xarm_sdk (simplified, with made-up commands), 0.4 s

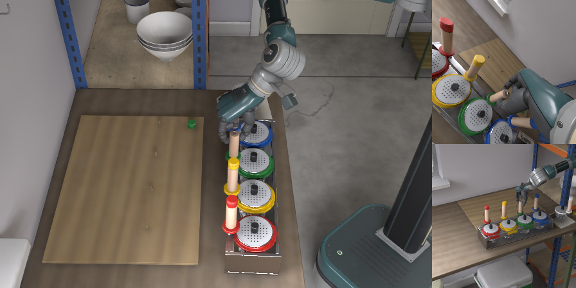R 560 -242 171, -1 1 -100, 90 -44 -1, 9, tips 15 31 124, 15 65 125, 7 45 63, -10 42 56, -22 42 51. Base. Camera 1140 371 1047, -44 -52 -73, -77 64 1
arm.set_servo_cartesian([559.8, -241.9, 170.9, -179.5, -0.2, 63.8])
arm.set_gripper_position(80)
arm.move_thumb(14.6, 30.6, 124.4)
arm.move_index(15.1, 64.7, 125.5)
arm.move_middle(6.6, 44.6, 62.7)
arm.move_ring(-9.9, 42.5, 56.0)
arm.move_little(-21.9, 42.1, 50.7)
base.move(0.0, 0.0, 0.0)

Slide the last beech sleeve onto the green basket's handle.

arm.set_servo_cartesian([558.9, -242.3, 183.0, -179.5, -0.3, 63.8])
arm.set_gripper_position(168)
arm.move_thumb(14.7, 21.9, 124.4)
arm.move_index(15.1, 72.8, 125.5)
arm.move_middle(6.6, 43.6, 66.7)
arm.move_ring(-9.9, 42.5, 59.0)
arm.move_little(-21.9, 40.1, 53.7)
